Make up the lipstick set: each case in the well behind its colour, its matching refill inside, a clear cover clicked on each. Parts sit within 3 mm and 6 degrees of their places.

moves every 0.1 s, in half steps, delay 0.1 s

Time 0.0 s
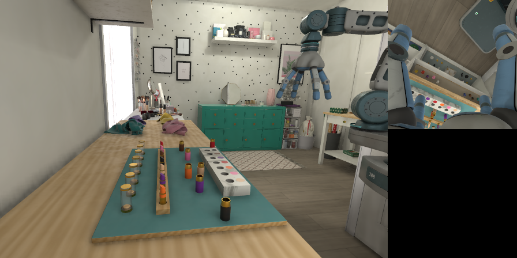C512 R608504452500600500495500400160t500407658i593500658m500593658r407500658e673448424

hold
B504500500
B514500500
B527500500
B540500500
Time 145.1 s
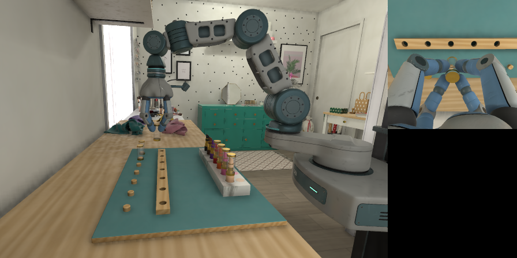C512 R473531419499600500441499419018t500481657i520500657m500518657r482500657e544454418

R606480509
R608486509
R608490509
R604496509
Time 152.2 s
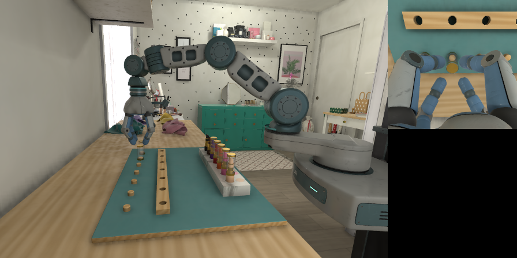C512 R452548434500600500442500419039t500471658i529500658m500529657r472500657e522473423

R502510500
R502520500
R500526500
R500526500t500506500i494500500m500496501r504500501
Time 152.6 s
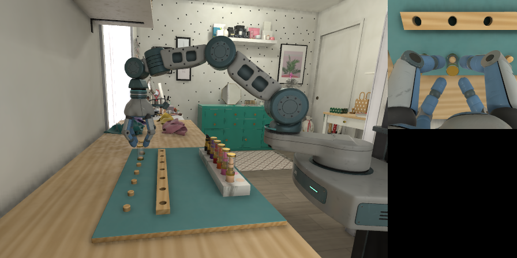C512 R452551434500600500442500419039t500471658i529500658m500529657r472500657e522473423

R500524500
R500520500t500506499m500495500r504500500
Rt500506500i494500500m500494500r506500500
R500504500t500506500i494500500m500494500r506500500
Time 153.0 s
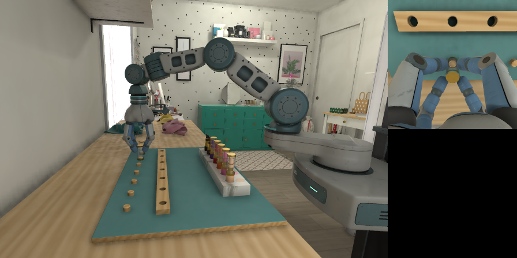C512 R452555434500600500441500419028t500477658i523500658m500525658r475500658e521474423

Rt500505500i494500500m500494500
Ri494500500m500497500r506500500
Rt500503499i496500498m500495498r504500498
R500494500t500508496i489500494m500488494r511500494
R500484500t500512494i483500490m500481490r517500491
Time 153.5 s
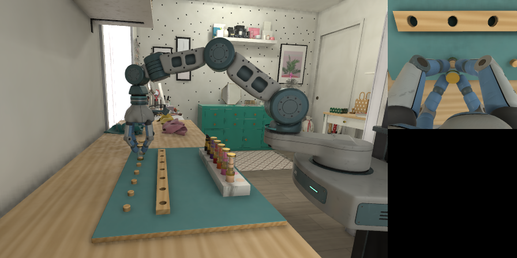C512 R452555434500600500442500419021t500481658i519500659m500521659r480500658e521474423

R502464498t500513493i481500489m500480489r519500490
R506444499
R522430500
R546422502i482500491e552454507
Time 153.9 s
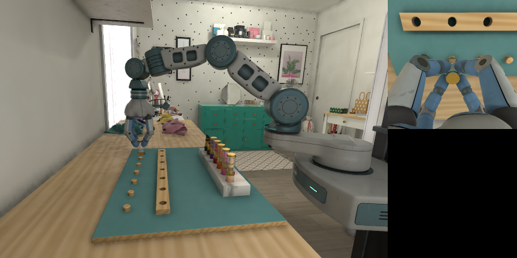C512 R453546434500600500442500419018t500483657i518500657m500520658r481500657e524470422

R569424502
R585436501
R596452499
R602464500
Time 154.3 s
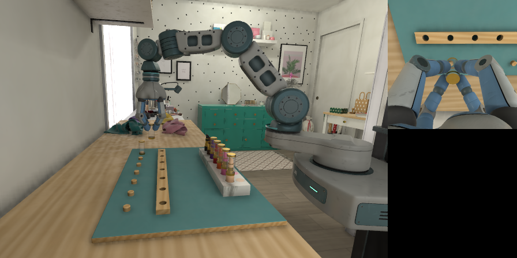C512 R467532434500600500441500419018t500483657i518500657m500520658r481500657e541457424

R606472501
R608478499
R610484499
R609490501
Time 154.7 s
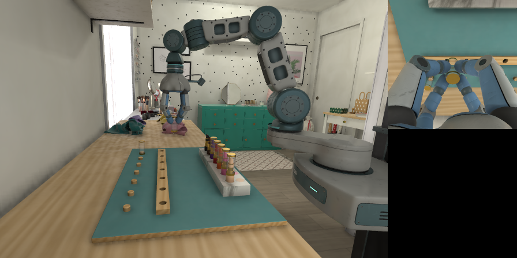C512 R490526434499600500441500419018t500483657i518500657m500520658r481500657e563448425

R603498502
R597502501
R583506501
R563510499
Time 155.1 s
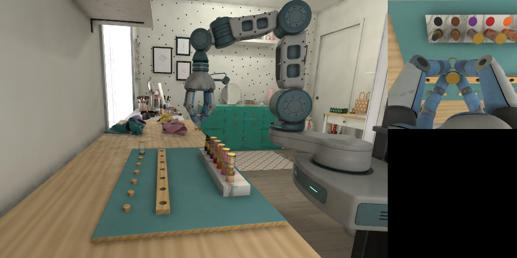C512 R511526435499600500441500419018t500483657i518500657m500520658r481500657e583446425

R539510499
hold
R504502501
hold
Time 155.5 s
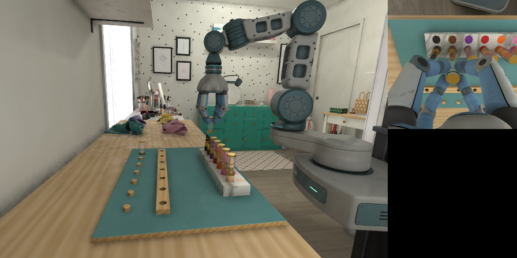C512 R517527435500600500442500419018t500483657i518500657m500520658r481500657e587446425

Rt500511495
R500502500
R500518500
R502536500498500502500
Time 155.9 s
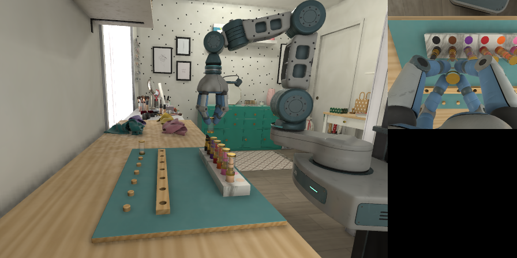C512 R517528435500600500442500419018t500483657i518500657m500520658r481500657e587446425

R500554502
R500560502
R500550500
R502534500
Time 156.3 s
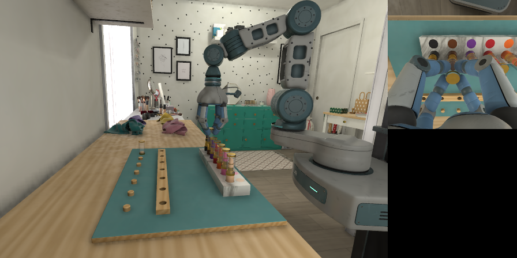C512 R518539435500600499442499419018t500483657i518500657m500520658r481500657e584446426

R502522500
R500518500
R498510500
R500504500
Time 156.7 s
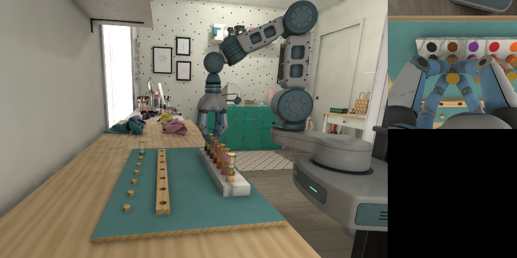C512 R518544435500600499442499419018t500483657i518500657m500520658r481500657e582446426

hold
hold
R500514500
R500526500
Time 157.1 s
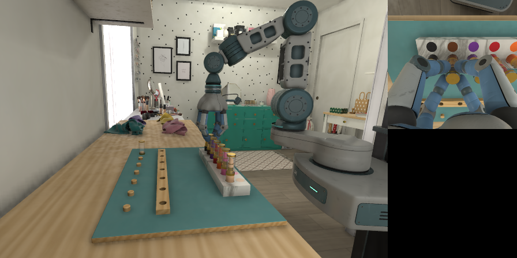C512 R518544435499600499442499419018t500483657i518500657m500520658r481500657e581446426

R500528500
R502528500
R502528500
R502526500
R502510500
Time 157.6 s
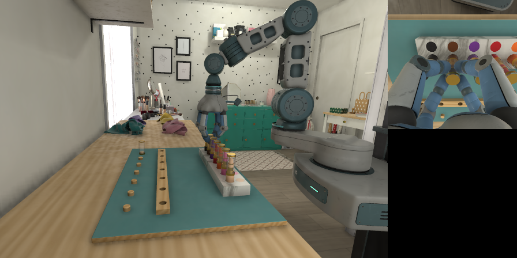C512 R517545435498600499442498419018t500483657i518500657m500520657r481500657e581446426

R502494500
R500488498
R500486498
R500490500
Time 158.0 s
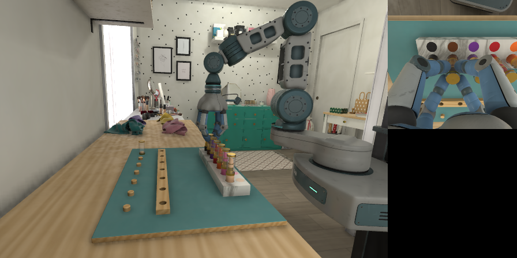C512 R518543435500600499442499419018t500483657i518500657m500520657r481500657e582446426

Rt500510495i484500492m500483492r515500492
Rt500508496i487500494m500486494r512500494
hold
hold
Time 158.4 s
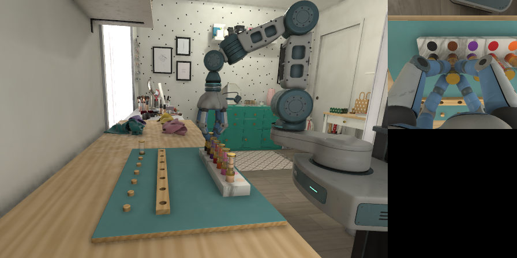C512 R518542435500600499442499419019t500483657i518500657m500521657r481500657e582446426

R500508500
R500514500t500506497i490500495m500489495r510500496
Rt500502499i497500498m500496498r503500498
Rt500499500i501500500m500501500r499500500
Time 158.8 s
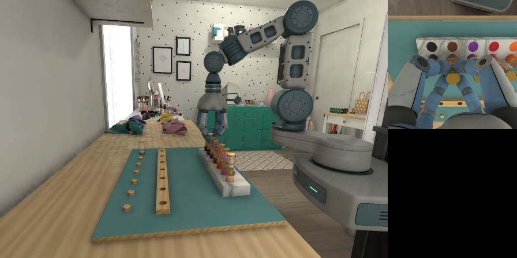C512 R518544435500600499442499419019t500483657i518500657m500521658r481500657e582446426

Rt500497500i503500500m500503500r497500500
Rt500495500i505500500m500505500r495500500
Rt500489500i510500500m500509500r490500500
Rt500491500i508500500m500506500r493500500
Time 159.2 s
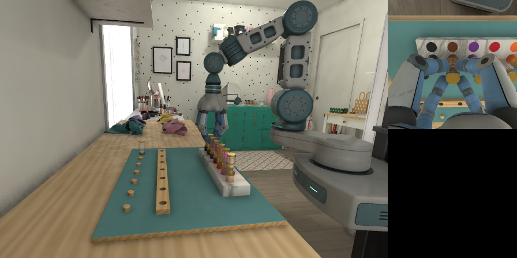C512 R518544435500600499442499419027t500478657i522500658m500524658r477500657e582446426

Rt500495500i505500500m500503500r496500500
R500492500
R500478500
R494462501
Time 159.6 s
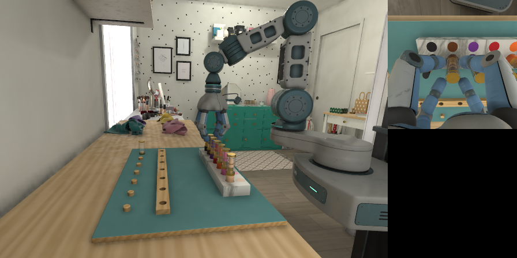C512 R518542435499600499442499419039t500472657i529500658m500529658r471500657e583446426

R481446503e503500505
R458446509
R428458517
R405480521
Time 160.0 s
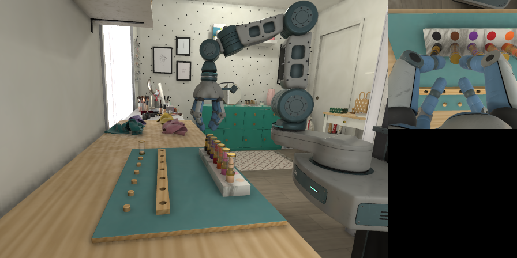C512 R509531437499600499442499419039t500472657i529500658m500529658r471500657e578446427

R396498524
R396510524502500500500
R394516524
R394524522
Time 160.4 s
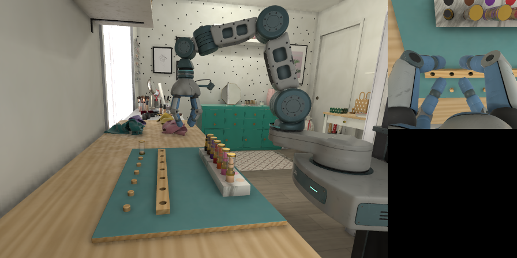C512 R490532441500600499442499419039t500472657i529500658m500529658r471500657e562449428

R396528524
R398532522
R398536522
R403540521
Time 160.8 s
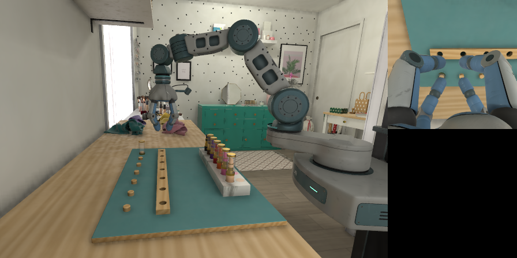C512 R469537446501600499442500419038t500472657i529500658m500529658r471500657e541459430

R411540521
R426538517
R445534512
R464526506
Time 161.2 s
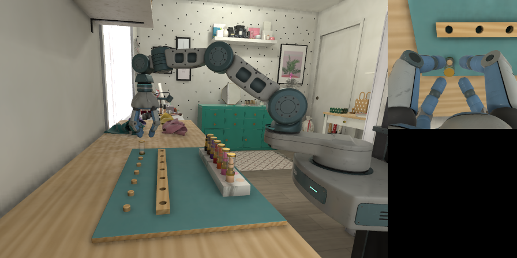C512 R451546450501600499441500419038t500472657i529500658m500529658r471500657e520478431

R483512503
R494502501502500500500
hold
hold
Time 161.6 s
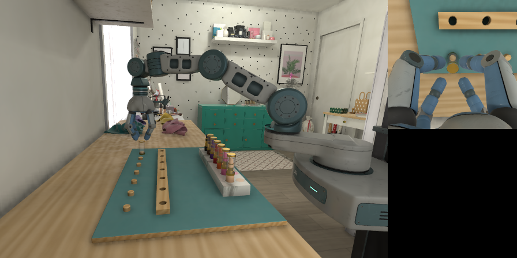C512 R449547450500600500442500419038t500472657i529500658m500529658r471500657e518481430

R500512500
R500522500
R500526500
R500526498t500504500i495500500m500494500r505500500
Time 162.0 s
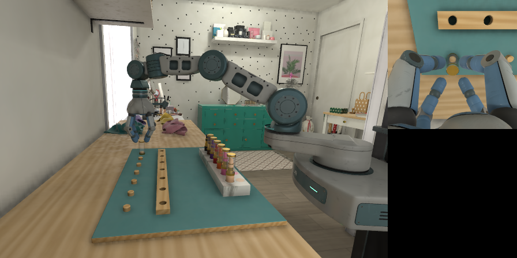C512 R449550450500600500441500419038t500472657i529500658m500529658r471500657e518481430

R500524500
R500520500t500504500i495500500m500494500r505500500
R500512500t500505500i495500500m500494500r505500500
Ri495500500m500494500r505500500
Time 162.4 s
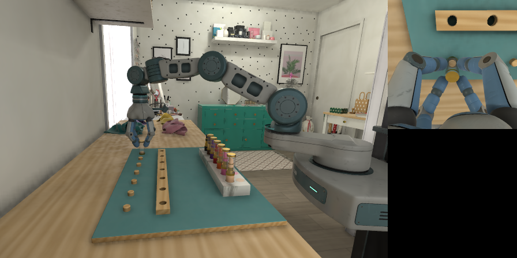C512 R449555450500600500441500419027t500476657i523500658m500523658r477500657e518482431

Rt500505500i495500500m500494500r505500500
Rt500505500i494500500m500494500r505500500
Rt500501500i499500500m500498499r501500500
R500494500t500504497i492500496m500491495r508500496
R500482500t500509495i485500492m500484491r515500492
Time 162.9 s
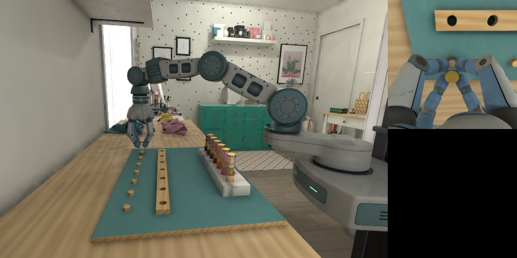C512 R449555450500600500442500419021t500480658i520500659m500519659r480500658e518482431

R502464500t500512494i481500490m500480489r519500490
R508444499
R525430498r517500491
R547422496i483500491
